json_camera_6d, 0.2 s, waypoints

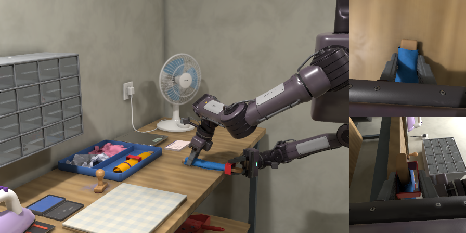R 221 198 1571, -86 13 -49, -1 -97 -24, 38. L 69 179 1638, -36 85 39, 44 -22 87, 33. Base. Camera 1405, -1 -97 -24
{"right": {"position": [0.221, 0.198, 1.571], "rotation": [0.505, 0.204, -0.839, -0.008, -0.971, -0.241], "gripper": 0.038}, "left": {"position": [0.069, 0.179, 1.638], "rotation": [-0.822, -0.486, 0.298, 0.443, -0.215, 0.870], "gripper": 0.033}, "base": [0.000, 0.000, 0.000]}

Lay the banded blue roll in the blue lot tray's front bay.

{"right": {"position": [0.221, 0.197, 1.572], "rotation": [0.505, 0.204, -0.839, -0.007, -0.971, -0.240], "gripper": 0.035}, "left": {"position": [0.074, 0.181, 1.636], "rotation": [-0.822, -0.486, 0.297, 0.442, -0.216, 0.870], "gripper": 0.031}, "base": [0.000, 0.000, 0.000]}
